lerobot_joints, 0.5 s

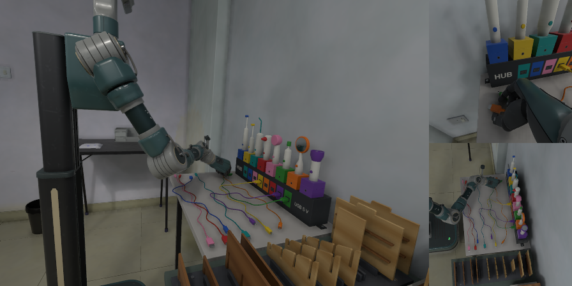R joints 30 7 -62 79 -15 -54 115, 580 147 18, 32 57 -76, 88 -47 2, 16, tips 15 25 125, 15 69 126, 6 43 74, -10 40 66, -21 39 59. Torso joints 772. Base. Camera 153 -820 355, 35 92 -17, 94 -34 6
{"j1.pos": 29.9, "j2.pos": 6.8, "j3.pos": -62.4, "j4.pos": 78.7, "j5.pos": -15.3, "j6.pos": -53.6, "j7.pos": 114.9, "grip.pos": 16, "thumb_x.pos": 14.8, "thumb_y.pos": 25.1, "thumb_z.pos": 124.5, "index_x.pos": 14.9, "index_y.pos": 68.8, "index_z.pos": 125.9, "middle_x.pos": 6.4, "middle_y.pos": 43.0, "middle_z.pos": 74.2, "ring_x.pos": -10.0, "ring_y.pos": 40.4, "ring_z.pos": 66.0, "little_x.pos": -21.1, "little_y.pos": 38.8, "little_z.pos": 59.4, "t1.pos": 771.9, "forward.pos": 0.0, "left.pos": 0.0, "turn_left.pos": 0.0}

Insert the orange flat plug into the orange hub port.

{"j1.pos": 29.6, "j2.pos": 6.5, "j3.pos": -62.2, "j4.pos": 77.9, "j5.pos": -15.8, "j6.pos": -53.1, "j7.pos": 115.1, "grip.pos": 16, "thumb_x.pos": 14.8, "thumb_y.pos": 25.2, "thumb_z.pos": 124.5, "index_x.pos": 14.7, "index_y.pos": 68.2, "index_z.pos": 125.8, "middle_x.pos": 6.3, "middle_y.pos": 43.1, "middle_z.pos": 74.4, "ring_x.pos": -10.0, "ring_y.pos": 40.4, "ring_z.pos": 65.3, "little_x.pos": -20.7, "little_y.pos": 38.9, "little_z.pos": 59.4, "t1.pos": 771.8, "forward.pos": 0.1, "left.pos": 0.0, "turn_left.pos": 0.0}
